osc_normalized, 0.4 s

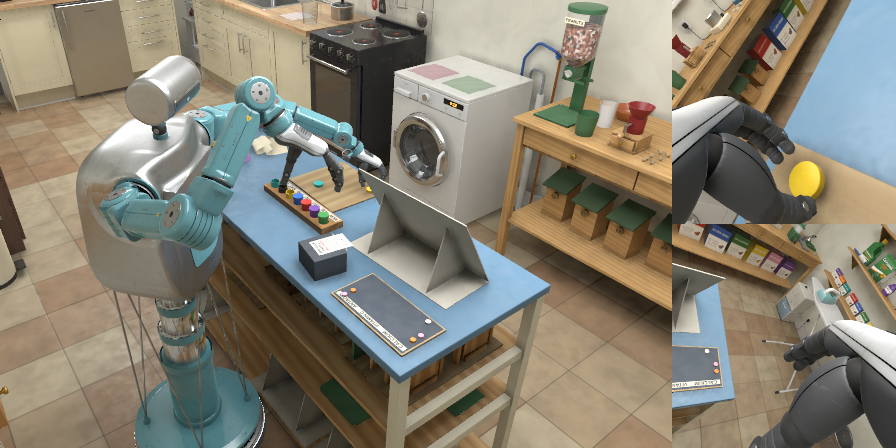R 489 -231 488, 0 0 -100, 100 0 0, 96, tips 15 -12 123, 21 106 124, 4 106 125. L 555 579 45, 0 0 -100, -97 -26 0, 46, tips 15 -17 124, 23 -77 125, 6 -77 125. Base. Camera 703 -1304 1090, -12 83 -55, 99 15 0

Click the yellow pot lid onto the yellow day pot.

[0.000, 0.000, 0.000, 0.000, 0.000, 0.000, -1.00, 0.000, 0.000, 0.000, 0.000, 0.000, 0.000, 0.000, 0.000, 0.000, -0.008, -0.002, -0.104, 0.000, 0.000, 0.000, 0.30, 0.001, -0.049, 0.000, 0.000, 0.050, 0.000, 0.000, 0.050, 0.000, 0.000, 0.000, 0.000]
